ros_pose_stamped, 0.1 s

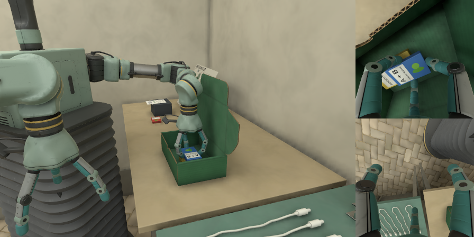R 376 -234 140, 0 0 -100, 0 100 0, 142, tips 0 -82 147, 71 41 147, -71 41 147. L 461 223 40, 0 0 -100, -66 76 0, 58, tips 0 34 146, 33 -19 146, -32 -20 147. Base. Camera 756 -467 441, -41 84 -34, 90 43 -3
right_pose: {position: {x: 0.3756, y: -0.2340, z: 0.1402}, orientation: {x: -0.001, y: -1.000, z: -0.001, w: 0.002}}
right_gripper: {position: 0.1421}
right_thumb: {thumb_x: 0.0000, thumb_y: -0.0819, thumb_z: 0.1465}
right_index: {index_x: 0.0710, index_y: 0.0410, index_z: 0.1465}
right_middle: {middle_x: -0.0714, middle_y: 0.0414, middle_z: 0.1465}
left_pose: {position: {x: 0.4612, y: 0.2228, z: 0.0403}, orientation: {x: 0.350, y: -0.937, z: -0.002, w: 0.001}}
left_gripper: {position: 0.0575}
left_thumb: {thumb_x: 0.0000, thumb_y: 0.0340, thumb_z: 0.1463}
left_index: {index_x: 0.0331, index_y: -0.0189, index_z: 0.1465}
left_middle: {middle_x: -0.0324, middle_y: -0.0200, middle_z: 0.1465}
base: {forward: 0.0000, left: 0.0000, turn_left: 0.000}

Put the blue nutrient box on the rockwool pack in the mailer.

right_gripper: {position: 0.1417}
right_thumb: {thumb_x: 0.0000, thumb_y: -0.0816, thumb_z: 0.1471}
right_index: {index_x: 0.0711, index_y: 0.0411, index_z: 0.1465}
right_middle: {middle_x: -0.0712, middle_y: 0.0414, middle_z: 0.1466}
left_pose: {position: {x: 0.4617, y: 0.2227, z: 0.0400}, orientation: {x: 0.350, y: -0.937, z: -0.001, w: 0.001}}
left_gripper: {position: 0.0612}
left_thumb: {thumb_x: 0.0000, thumb_y: 0.0363, thumb_z: 0.1463}
left_index: {index_x: 0.0356, index_y: -0.0202, index_z: 0.1465}
left_middle: {middle_x: -0.0348, middle_y: -0.0212, middle_z: 0.1466}
